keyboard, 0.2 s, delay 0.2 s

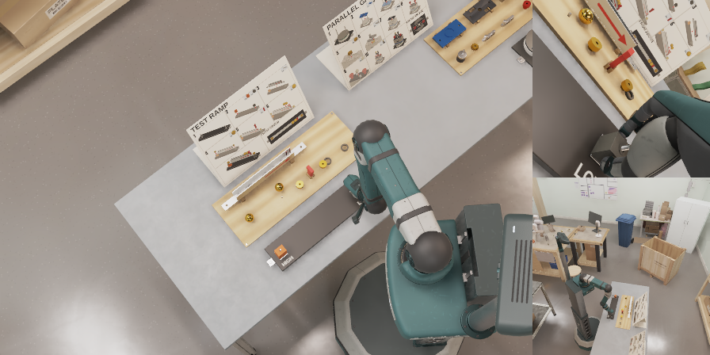R 136 2328 727, 16 98 12, -60 0 80, 13, tips 16 26 124, 16 63 125, 7 45 63. Base. Camera 2363, -7 95 32, 100 8 0

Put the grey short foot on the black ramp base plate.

> a1 f1 w3 x13
